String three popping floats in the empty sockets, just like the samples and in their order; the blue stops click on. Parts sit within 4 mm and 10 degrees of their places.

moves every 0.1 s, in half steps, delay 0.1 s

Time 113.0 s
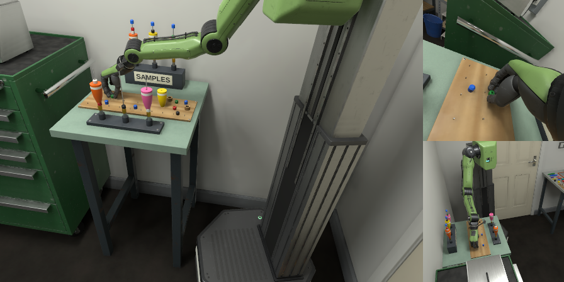C535 R409632506494600497410496543009t515534624i523559625m506557625r490541565e506567495

R502500499r500500497
R508482487500498500500r500500497
R517460475503494501500
R526440456503492501500i500498499
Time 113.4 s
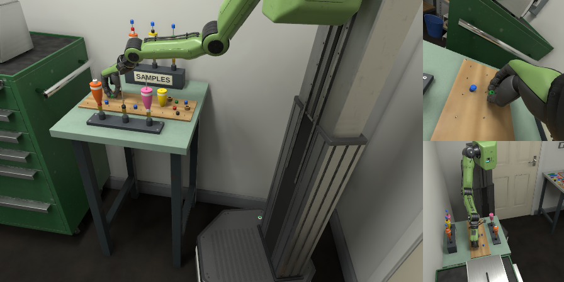C535 R410628504494600497409495541008t515535624i524558625m506557625r490541561e509569495

R533428442500492500500t500504499
R536424435500490500500
R537424432500488500500
R537426432499486498500
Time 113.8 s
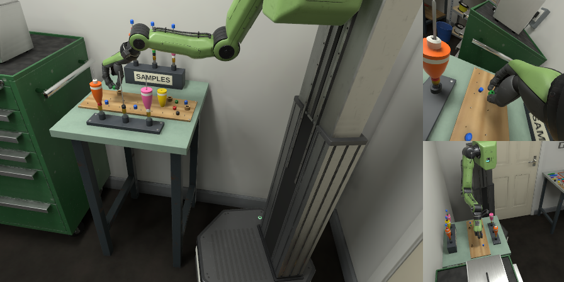C535 R417614493494600497407495536007t515535624i524558625m506557625r490541561e516571495

R537424432499486498500
R537424432499484498500
R535426434499482498500
R534428435499482498500
